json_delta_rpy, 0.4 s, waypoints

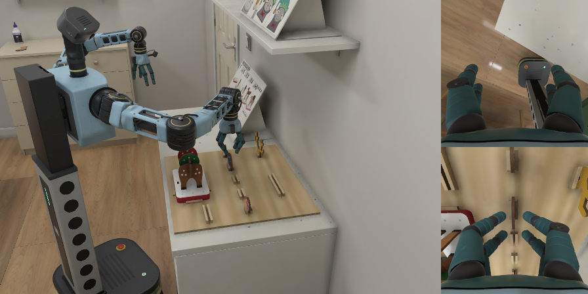R 464 -387 98, 0 0 -100, 88 -47 0, 26, tips 19 -21 131, 19 21 131, -19 21 131, -19 -20 131. L 459 278 218, 0 0 -100, 0 -100 0, 112, tips 19 66 131, 19 -66 131, -19 -66 131, -19 66 131. Base. Camera -449 -1502 878, 54 70 -47, 78 -62 -2

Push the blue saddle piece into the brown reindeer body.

{"right": {"position": {"x": -1.6, "y": 1.3, "z": -14.9}, "rotation": {"roll": -0.3, "pitch": 0.2, "yaw": 0.0}, "grip": 0.14, "thumb": {"thumb_x": 0.0, "thumb_y": 5.0, "thumb_z": 0.0}, "index": {"index_x": 0.0, "index_y": -5.0, "index_z": 0.0}, "middle": {"middle_x": 0.0, "middle_y": -5.0, "middle_z": 0.0}, "ring": {"ring_x": 0.0, "ring_y": 5.0, "ring_z": 0.0}}, "base": {"forward": -0.2, "left": -0.1, "turn_left": 0.0}}
